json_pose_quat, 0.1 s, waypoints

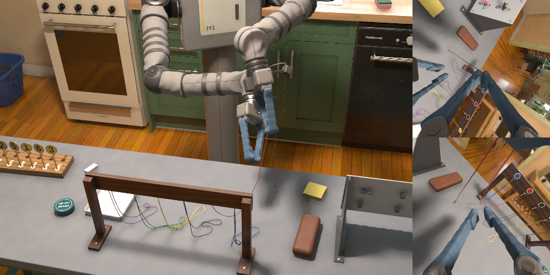R 757 -54 999, 82 -21 -54, 23 -74 64, 13. L 802 -13 1127, 67 5 -74, 74 6 67, 0. Camera 1907 -356 1965, -79 12 -60, 18 98 -5
{"right": {"position": [0.757, -0.054, 0.999], "rotation": [0.251, 0.837, 0.263, 0.408], "gripper": 0.013}, "left": {"position": [0.802, -0.013, 1.127], "rotation": [0.243, 0.631, 0.688, 0.263], "gripper": 0.000}}

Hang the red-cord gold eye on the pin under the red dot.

{"right": {"position": [0.760, 0.000, 0.973], "rotation": [0.074, 0.912, -0.007, 0.403], "gripper": 0.045}}
